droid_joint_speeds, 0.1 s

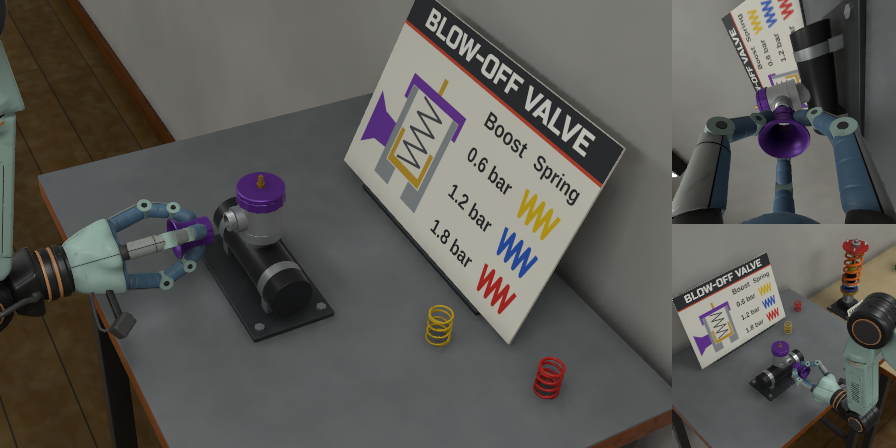R joints -7 47 136 12 -100 -130, 525 14 110, 100 -9 -1, 7 75 -66, 25, tips 0 -21 145, 18 10 145, -17 10 146. Torso joints 285. Base. Camera 153 -800 857, 45 63 -63, 83 -55 5

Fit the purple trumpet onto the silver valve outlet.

[0.04, -0.05, -0.18, -0.05, 0.23, -0.05, 0.93, 0.000, 0.000, 0.000, 0.000, 0.000, 0.000, 0.000, 0.000, 0.000, 0.000, 0.000, 0.000, 0.00]
